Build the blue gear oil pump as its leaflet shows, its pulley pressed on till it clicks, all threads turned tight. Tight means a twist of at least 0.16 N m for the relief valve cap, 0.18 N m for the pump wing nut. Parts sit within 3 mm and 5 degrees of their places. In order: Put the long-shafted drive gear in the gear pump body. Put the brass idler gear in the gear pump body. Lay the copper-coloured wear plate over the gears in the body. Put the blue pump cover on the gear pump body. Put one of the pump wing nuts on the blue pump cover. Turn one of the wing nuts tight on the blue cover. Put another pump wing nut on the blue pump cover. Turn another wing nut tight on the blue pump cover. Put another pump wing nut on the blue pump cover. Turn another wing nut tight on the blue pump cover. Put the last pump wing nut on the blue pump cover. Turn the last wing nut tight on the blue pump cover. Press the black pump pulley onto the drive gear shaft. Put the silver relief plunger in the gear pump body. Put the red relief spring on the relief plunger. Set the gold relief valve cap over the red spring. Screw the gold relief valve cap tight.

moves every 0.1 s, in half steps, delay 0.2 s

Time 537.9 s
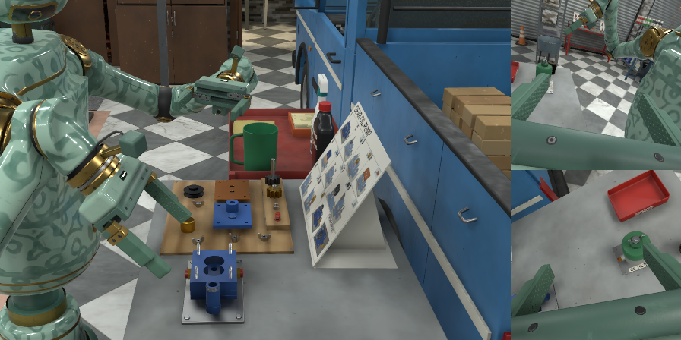C523 R474605430568573500488511401110e396619404 L475596547471507405404494529110e442624642

hold
hold
hold
hold
hold
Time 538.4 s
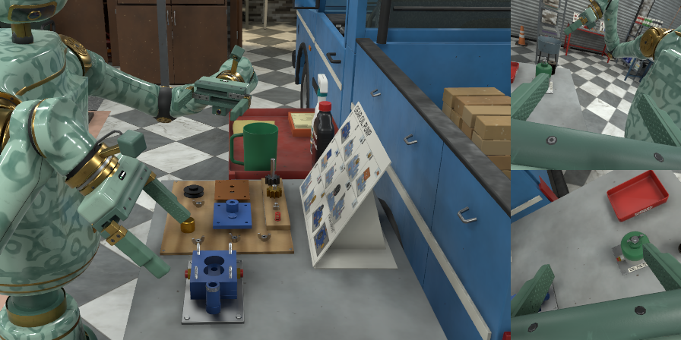C523 R473605430568573500488511401110e396619403 L475596547471507405404494529110e442624641

E506500
E525500
E554500
E588500
E617500
E639500
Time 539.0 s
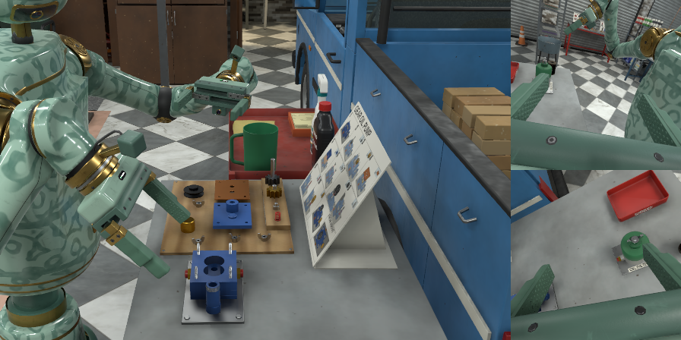C523 R474605430568573500488511401110e396619403 L475596547471507405404494529110e442624641

E649500
E648500
E634500
E611500
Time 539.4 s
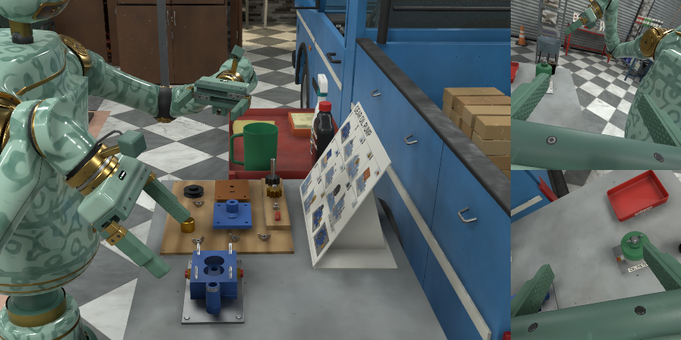C523 R474605430568573500488511401110e396619403 L475596547471507405404494529110e442624641

E578500
hold
hold
hold
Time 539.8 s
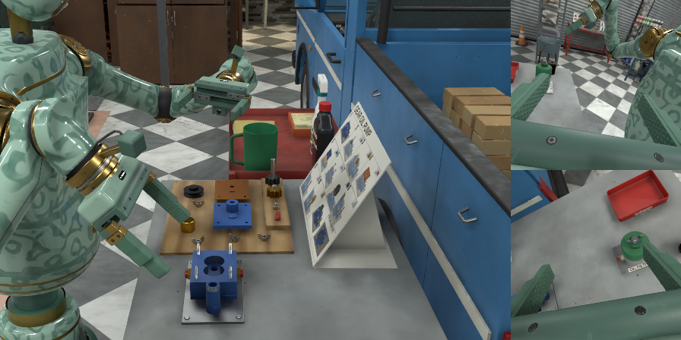C523 R474605430568573500488511401110e396619403 L475596547471507405404494529110e442624641

hold
hold
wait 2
L505504512511498506500
L512510529523494514493
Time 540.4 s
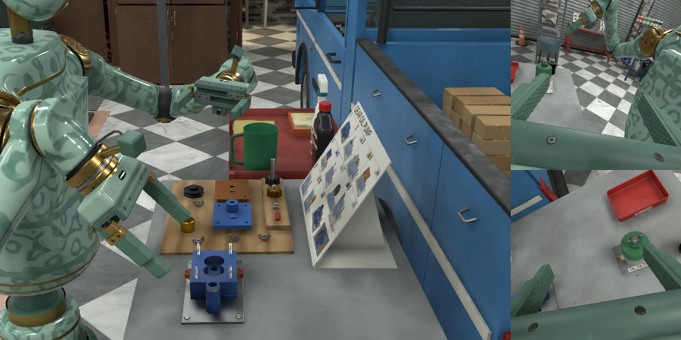C523 R474605430568573500488511401110e396619403 L475596547471507405404494529110e442624641

L518518548537490522500
L526524563548486528490
L535528581551482529500
L539532595550478529496
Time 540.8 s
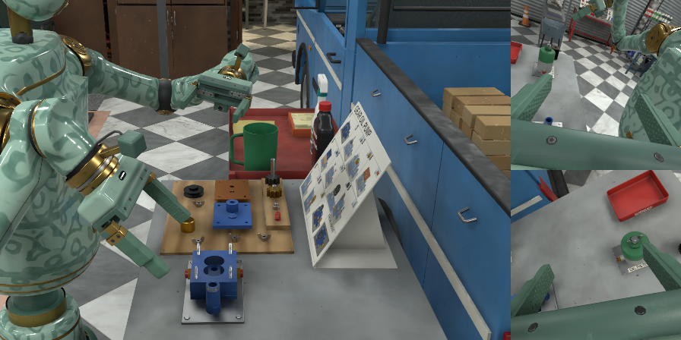C523 R474605430568573500488511401110e396619403 L477599552473519406405481523103e442618646

L543534607550472529500
L544534611548470526495
L545534613547466524500
L547532614548464522496
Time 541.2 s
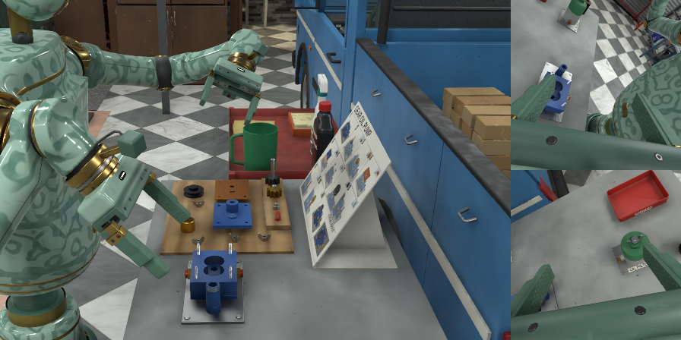C523 R474605430568573500488511401110e396619403 L485605571481547414410456496095e439605654

L547532614546462519500
L547532614543458516495
L547532614542454512500
L549532615541454509495
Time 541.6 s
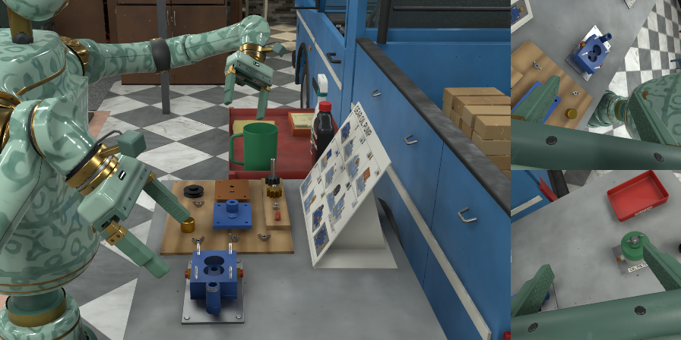C523 R474605430568573500488511401110e396619403 L495612596491571430425449458086e436595659

L548530617537452508500
L549532615537450503496
L546540612536448499500
L543550607535446497495
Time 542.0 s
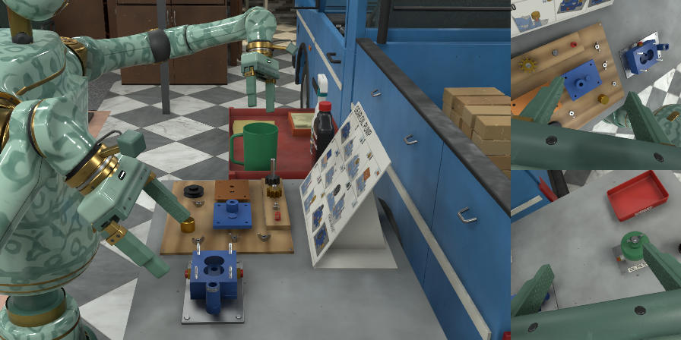C523 R473605430568573500488511401110e396619403 L506619620505588452450460423076e435589660

L539570593532446493500
L533586574528446490496
L523592552526446485500
L515588532525448481500
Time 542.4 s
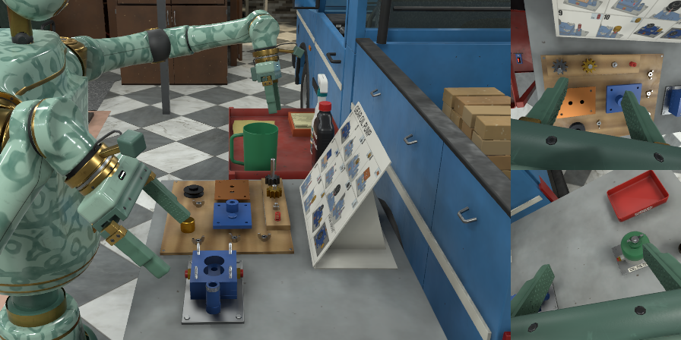C523 R473605430568573500488511401110e396619403 L515630642519596479486482403067e434590661

L508576513519458481500
L505562504513470485500
L503548499507484492500
L501534498501496496497
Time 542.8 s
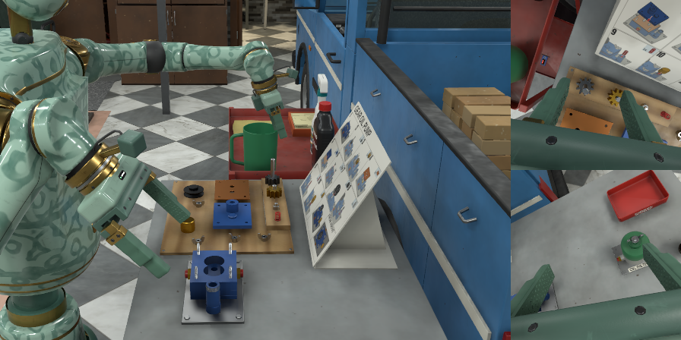C523 R473605430568573500488511401110e396619403 L518648651532595505522498402063e431598662

L499518497
hold
hold
hold
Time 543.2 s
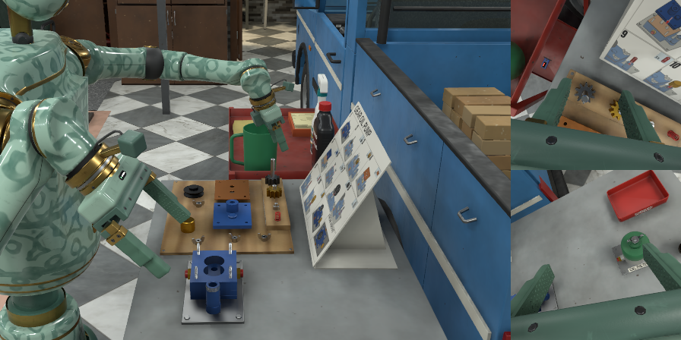C523 R474605430568573500488511401110e396619403 L519656651535593510529500404060e430601662

hold
hold
L493510502500500500491
L487522502500500500471
L478536503499498502500
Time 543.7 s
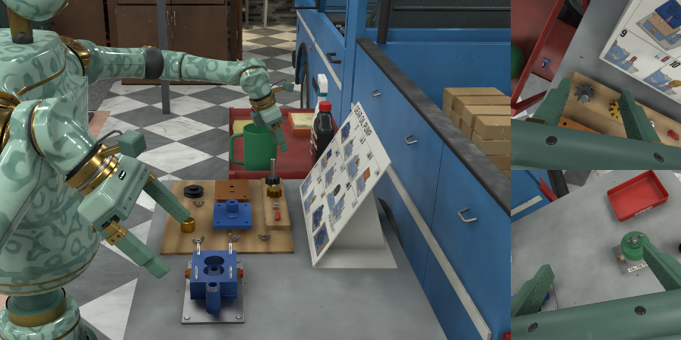C523 R474605430568573500488511401110e396619403 L519656651535593510528500404060e430601662

L473546506499498502497
L478554503
L487552500
L494542500
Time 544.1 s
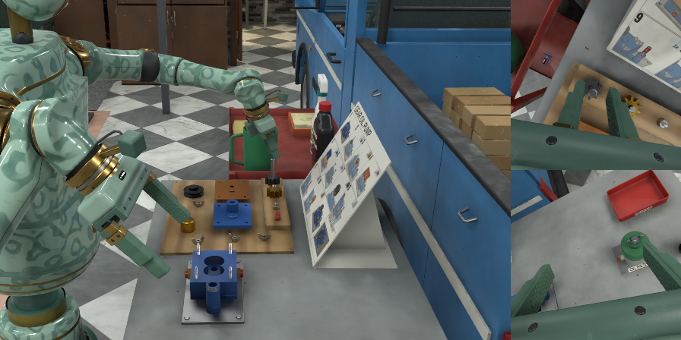C523 R474605430568573500488511401110e396619403 L514665652534594510529500404027e427603663

L497530501
L500516500
hold
hold
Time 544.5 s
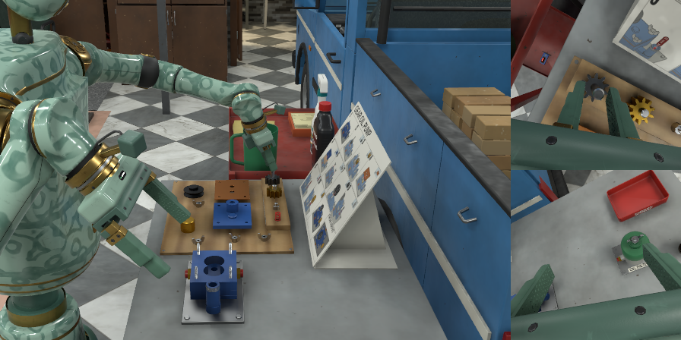C523 R474605430568573500488511401110e396619403 L513673652534594510529500404027e426607662

L497498501500500500473
hold
hold
hold
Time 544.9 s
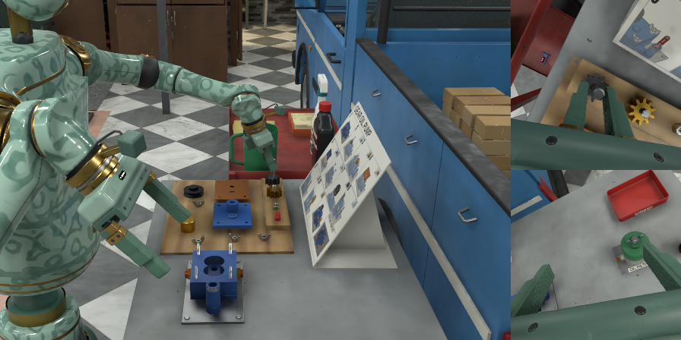C523 R474605430568573500488511401110e396619403 L513673652534594510529500404011e426607662

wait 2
L500480500
L500458500
L501426496500504500500
L497404489500508500500
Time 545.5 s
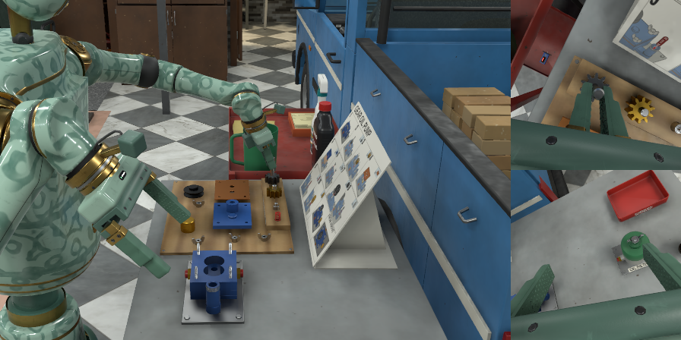C523 R474605430568573500488511401110e396619403 L513671652534594510529500404011e426607662

L486400458500512500500
L477414421499514502500
L468446391501516503500
L463478373499518502500
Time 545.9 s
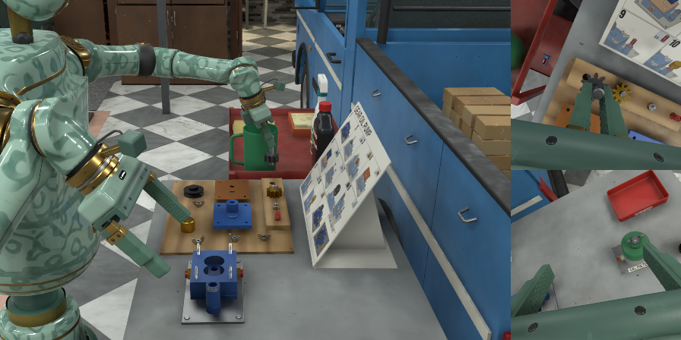C523 R474605430568573500488511401110e396619403 L511652646534594508523500403011e425600665

L461496366499518502500
L460498363499518502500
L460498363497518501500
L458498362498518499500
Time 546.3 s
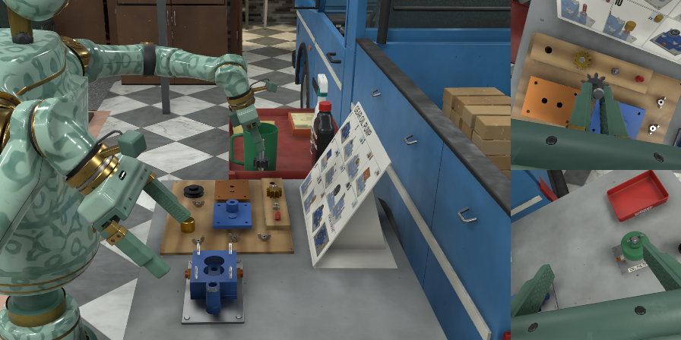C523 R474605430568573500488511401110e396619403 L503648620534594505511501401011e428599663

L458498364500518500500
L460498365500518500500
L460498365498518499500e572498433
L460498365498516499500e577474426
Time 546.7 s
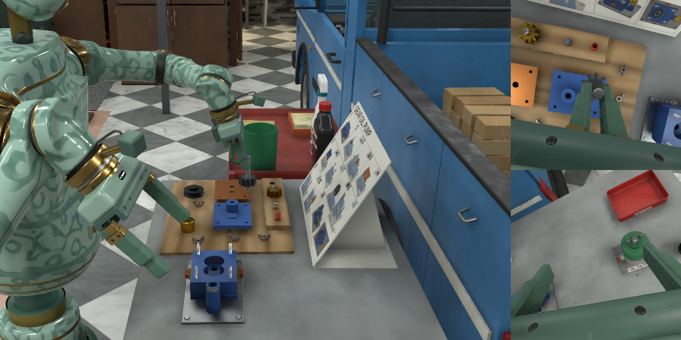C523 R474605430568573499488511401110e396619403 L495648591534594500498501400011e439602655

L459498367498516499500e578458416
L458498369500518500500e575454404
L460500371500518500500e565460395
L464506379498518499500e552474393
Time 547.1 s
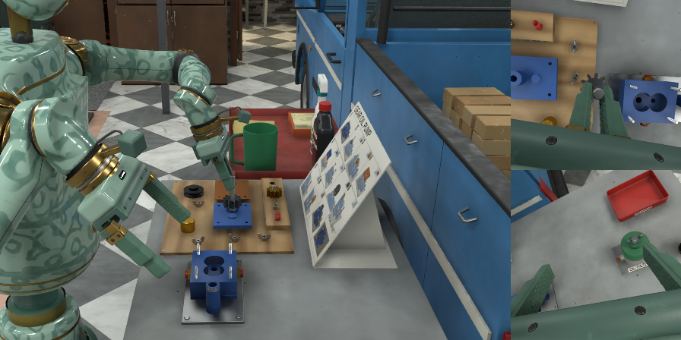C523 R474605430568573499488511401110e396619403 L486648563534594495486500401011e456598639

L469526402498518499500e535488412
L477546434498516499500e518508438
L488546465498514499500
L495538488498510499500
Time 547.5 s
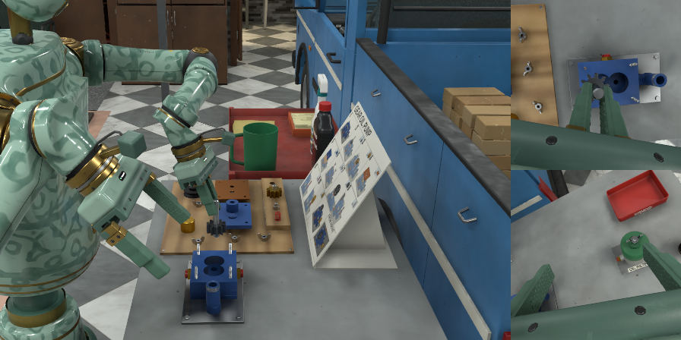C523 R474605430568573500488511401110e396619403 L479652539534594491473501404011e467593617

L499522497
L500506500500502500500
hold
L499498502
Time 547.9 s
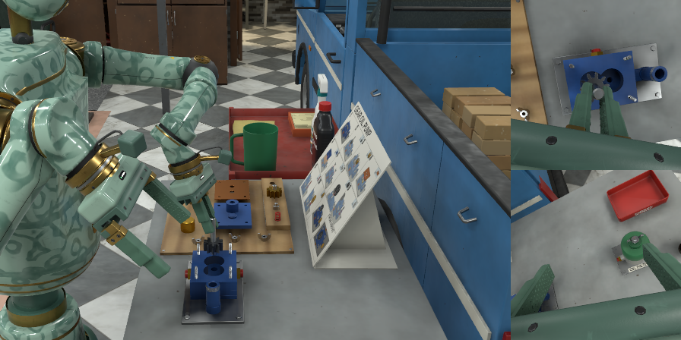C523 R474605430568573500488511401110e396619403 L478659536533594489468500405011e467597613

hold
L499504502
L502508501
L502508501
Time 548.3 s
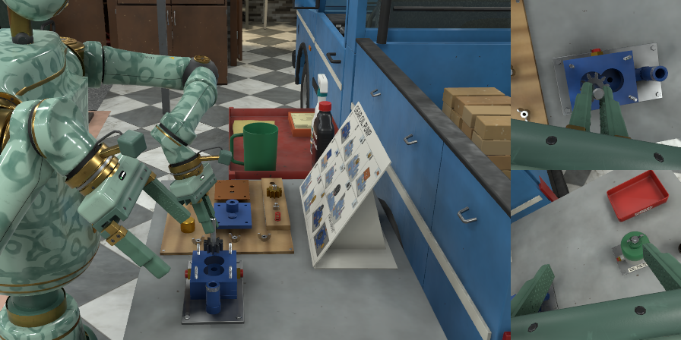C523 R474605430568573500488511401110e396619403 L478659536533594489467500405011e467597613

L501508503e500496500
L499508502e502490501
L499508502e502492501
L498508499e501498498
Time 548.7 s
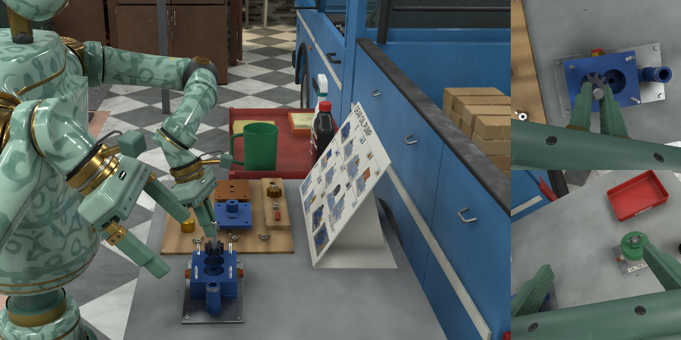C523 R474605430568573500488511401110e396619403 L479661537533594489467500405011e467597613

L500508500e500502500
L498508499e500504500
L498510499e499506502
L500510500e499506502
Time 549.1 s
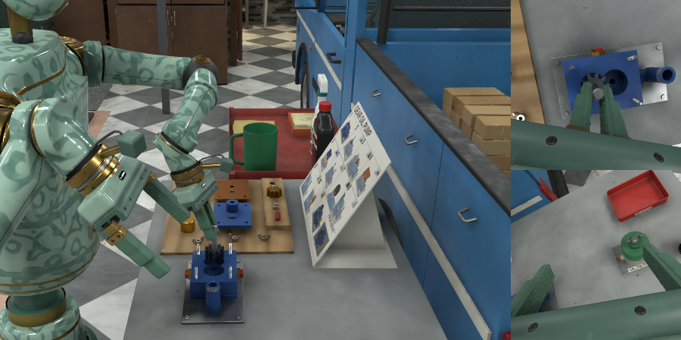C523 R474605430568573500488511401110e396619403 L479664537533594489467500405011e467597613

L499510502e499506502
L497508501e499506502
L498508499e499508497
L498508499e499508497
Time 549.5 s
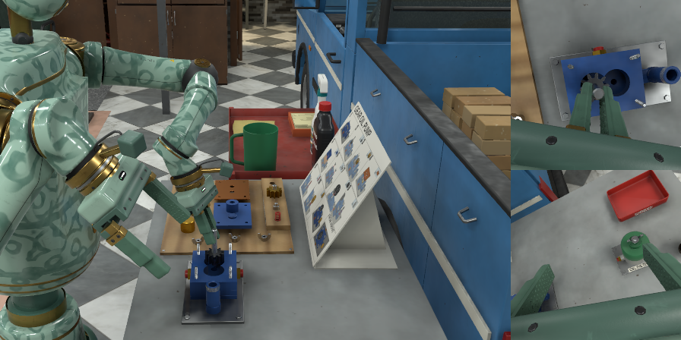C523 R474605430568573500488511401110e396619403 L479666537533594489467500405011e467598613

L500508500e499504502
L500508500498500499500e499504502
L500510500
L500510500500500500500
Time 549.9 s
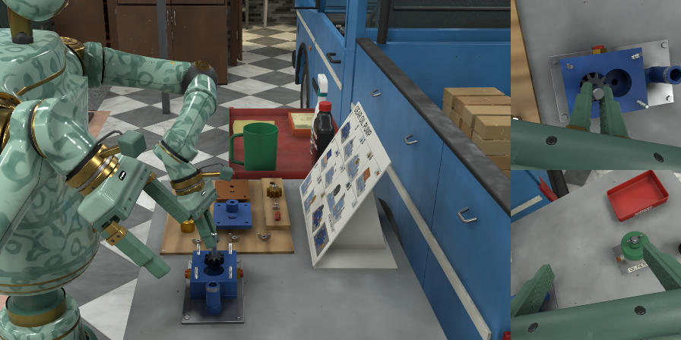C523 R474605430568573500488511401110e396619403 L479668537533594488467500405011e467600612

L500510500
L500508500
L500508500
hold
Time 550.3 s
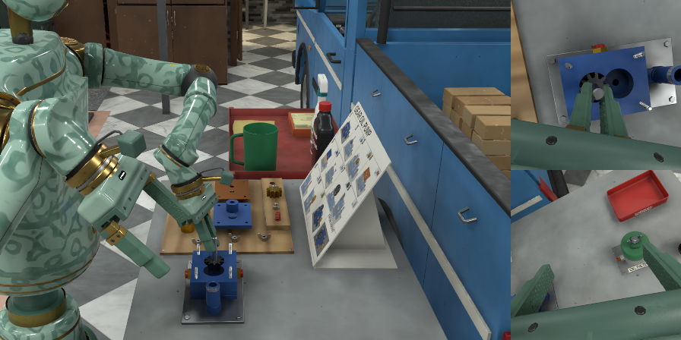C523 R474605430568573500488511401110e396619403 L479671537533594488468500405011e467601612

hold
L500500500500500500512
hold
hold
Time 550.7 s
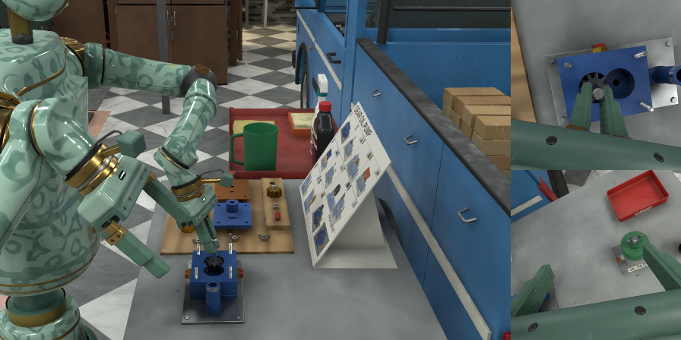C523 R474605430568573500488511401110e396619403 L479672537533594488468500405014e467602612

hold
L499498502
L499482502
L499462502
L502434507499496502500
L506418521496492505503
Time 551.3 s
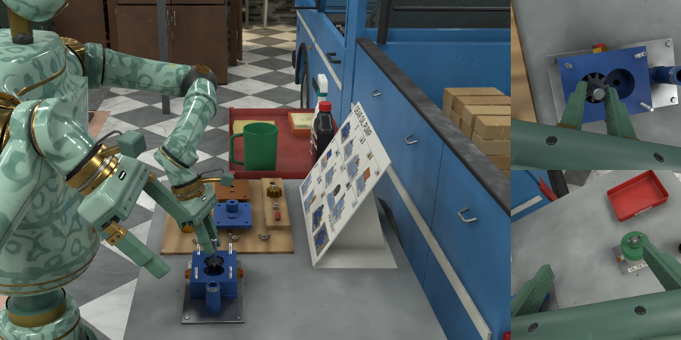C523 R474605430568573500488511401110e396619403 L479670537533594488468500405023e467601612

L519430559496488507500
L534454597498484508500
L543476621498482506500
L545492626501482504504
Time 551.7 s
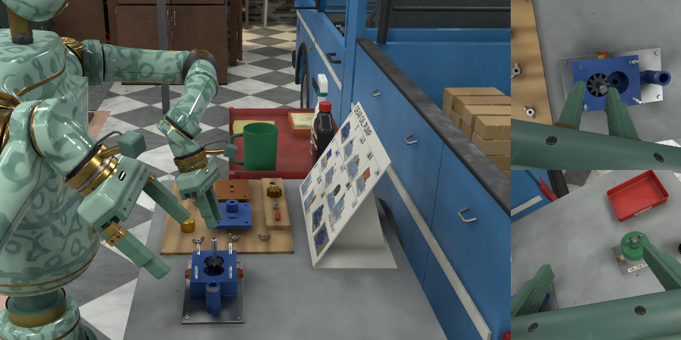C523 R474605430568573500488511401110e396619403 L481656542531594488472497404026e466592620

L545500628504482501500
L547500629504480499500
L547500629506480500500
L547498629507480498505
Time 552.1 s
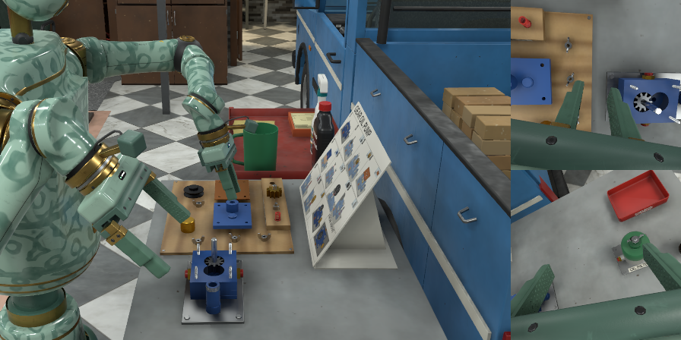C523 R474605430568573500488511401110e396619403 L490653568530595492485496401030e455590641

L545498628507480498500
L545500628505482497500e454488540
L545500628505482497500
L545502626505482497500
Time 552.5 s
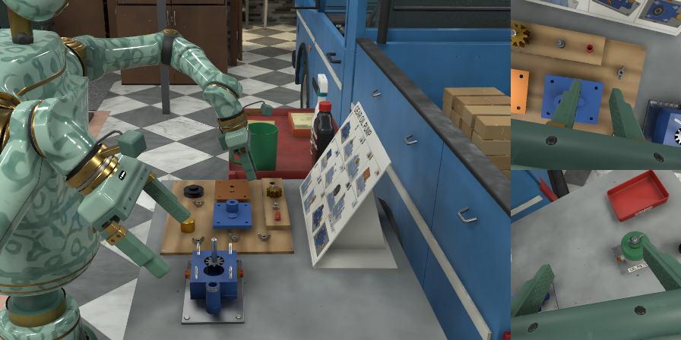C523 R474605430568573500488511401110e396619403 L500653596531595500500500400035e443589654

L542522617503482497500
L537546600499482496500
L525564567499482496500
L510572533497482497500
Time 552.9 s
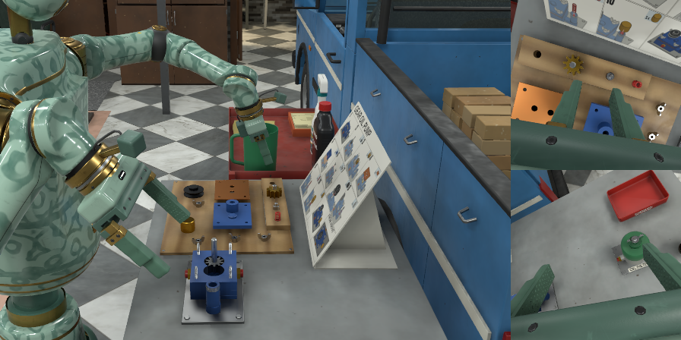C523 R473605430568573500488511401110e396619403 L510655622532595506513502401035e436588660

L503562509499486497500
L501544498499490497500
L499522496
hold
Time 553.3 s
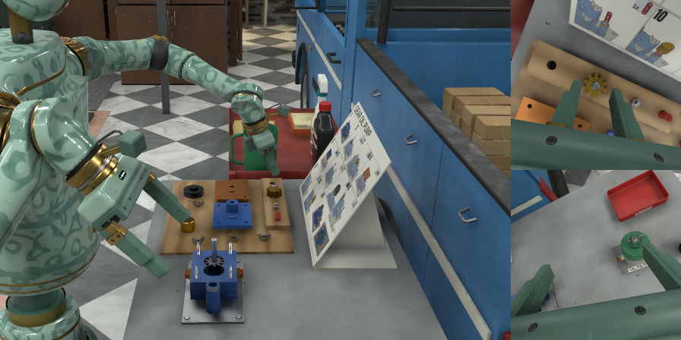C523 R474605430568573500488511401110e396619403 L514669632533594509525500403035e435595659

hold
hold
L500500500
L500500500500500500493
L500508500
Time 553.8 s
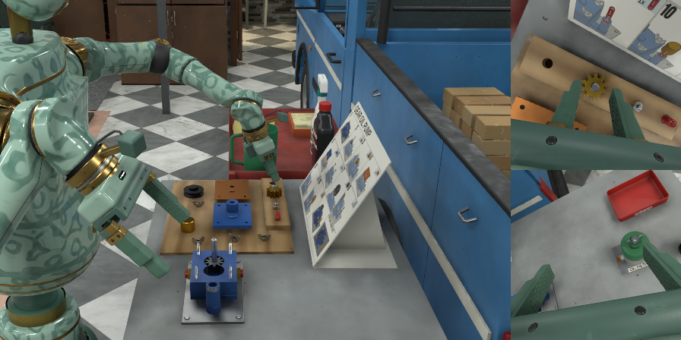C523 R474605430568573500488511401110e396619403 L514672632533594509527500404035e436596659

L502516501
L502524501
L501528498
L498526499
